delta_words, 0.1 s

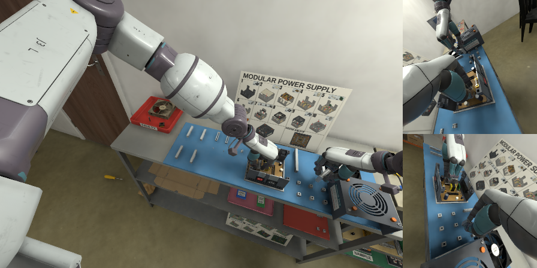R 449 579 314, -1 100 0, -52 0 86, 0, tips 23 45 153, 24 74 155, 9 56 78. L 229 603 367, 6 100 0, -99 6 15, 0, tips 20 -45 153, 24 -73 155, 9 -56 78. Base. Head 14 48. Camera 1518, 0 75 67, 100 0 0

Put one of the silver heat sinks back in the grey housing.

R left 1 up 1 tipaway 0t501507498i501493498m500500500 L away 2 tipnear 3 tipleft 1t504486496i502514495m500500500 B500500500
